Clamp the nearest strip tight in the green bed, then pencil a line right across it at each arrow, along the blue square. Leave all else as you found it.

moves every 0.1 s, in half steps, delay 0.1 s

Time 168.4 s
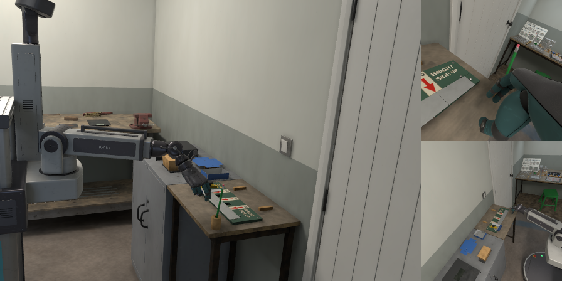C514 R508659646527595516565494424037t515522622i523574623m506574623r491531578l482532570e449614657

R498506619487436507500
R492508617487436507500
R489508616485436508500
R488508618485436508500
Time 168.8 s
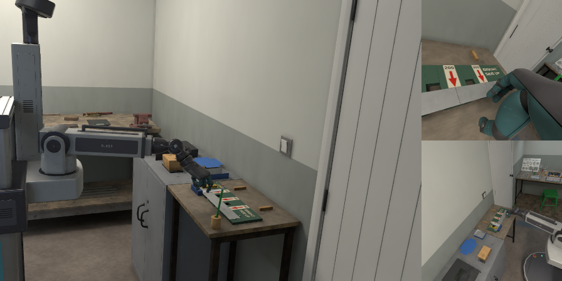C514 R507661671515598514592492462037t515522622i523574623m506574623r491531578l482532570e448614668

R485508614487436507500
R483508614487434507500
R481506610487436507500
R484506596489444507500
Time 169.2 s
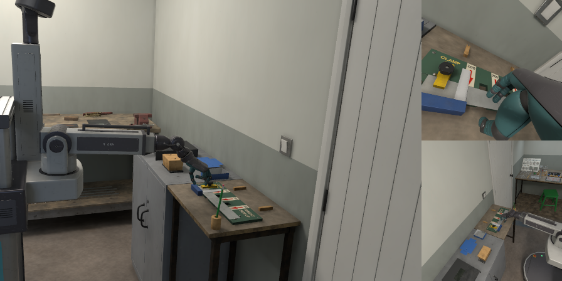C514 R503662695505600507600495507037t515522622i523574623m506574623r491531578l482532570e449614680

R489504573490458505500
R494502545494474503500
R500502518500488502500
hold
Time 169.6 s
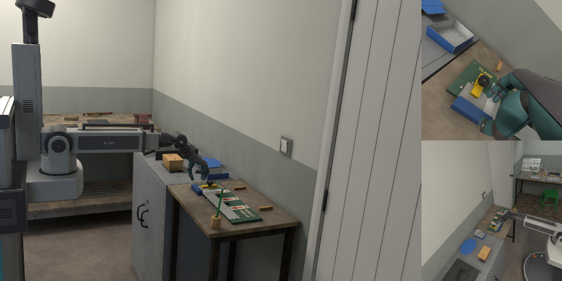C514 R500663711501600499593500538037t515522622i523574623m506574623r491531578l482532570e452613689

R502500500
hold
R502510498
R504528498
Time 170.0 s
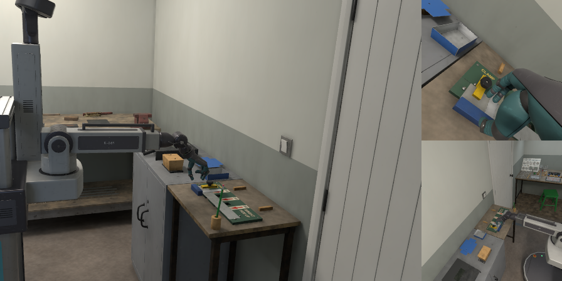C514 R500663712500600500592500539037t515522622i523574623m506574623r491531578l482532570e452613689

R504540498
R502542498
R502538498
R502536498
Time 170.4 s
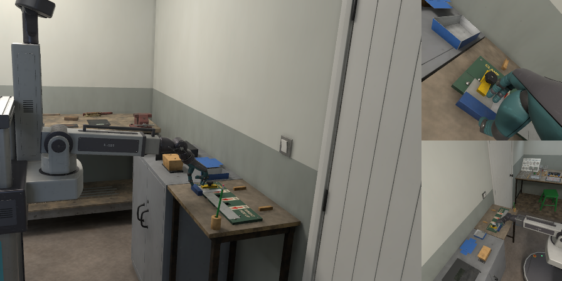C514 R500671712500600500592500539037t515522622i523574623m506574623r491531578l482532570e452619689

R502526500
hold
hold
Rt500502500i500499500m500498500
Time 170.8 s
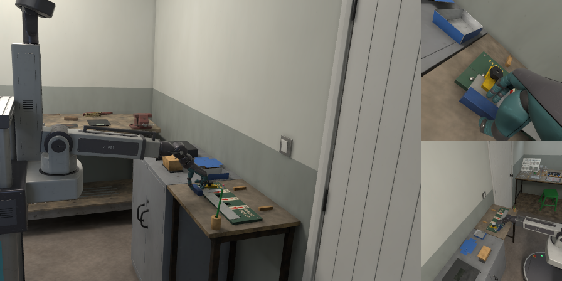C514 R500676712500600500592500539037t515522622i523574623m506574623r491531578l482532570e452623689

Rt500506500i500496500m500495500
Rt500509500i500492500m500492500
Rt500511500i500490500m500490500
Rt500510500i500489499m500489500
Rt500502500i500495500m501500500
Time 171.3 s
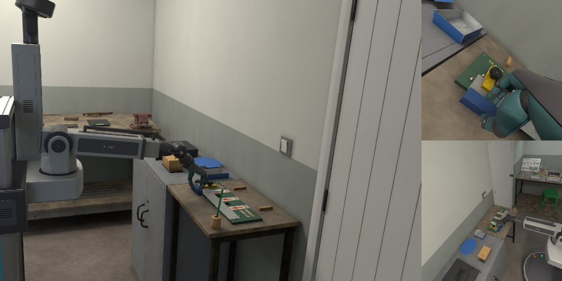C514 R500676712500600500592500539022t515529622i523567623m506567623r491531578l482532570e452623689

Rt501504498i500500499m500498498r500500498l501500499
R500502498t501510496i499498499m500496497r500499496l501499496
Rt502512495i499496498m499493497l502499496
Rt501511496i499495498r500499496l502499496
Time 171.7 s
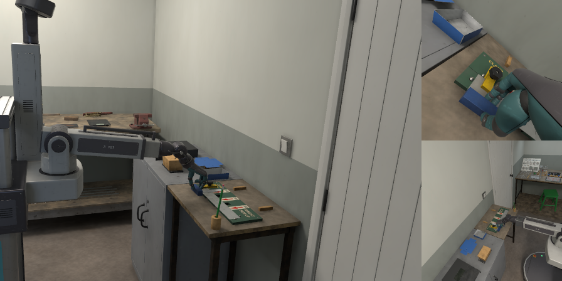C514 R500676711500600500592500539020t515531622i524566623m506566623r491531577l482532569e452623689

R502500500t501513496i499492498m500491497r500499496l502500496
Ri499492499r500499496l501499496
Rr500499496l501499496
Rr500499496l500499496
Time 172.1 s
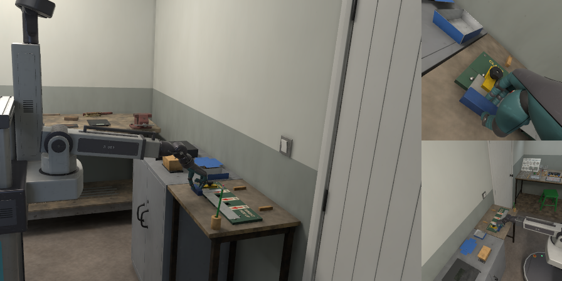C514 R500676711500600500592500539019t515531621i523566623m507565623r492530573l484531563e452623689

hold
Rr500499496l500500498
R502500498r500499496l500501498
hold
Rr500500496l500501499
hold
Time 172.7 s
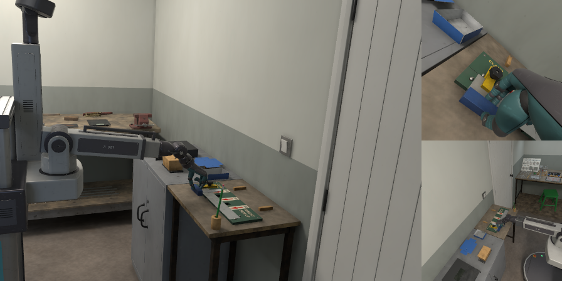C514 R500676711500600500592500539019t515531622i524565623m507565623r492528566l483531557e452623689

hold
R493500493498504500500
R488500485498510500500
R488500477500526500500
R491500469500542500500
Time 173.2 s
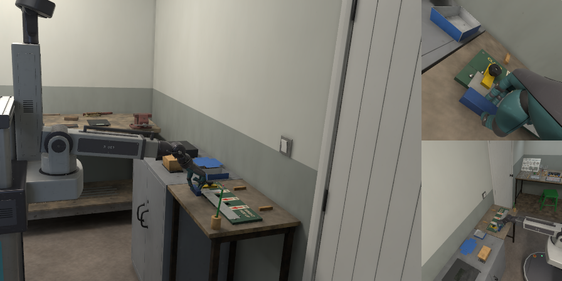C514 R498676709500600500594500534019t515531622i524565623m507565623r492528565l483531557e451623689

R494500462500552500500
R496500458500556500500
R496500456500558500500
R498500458498560500500
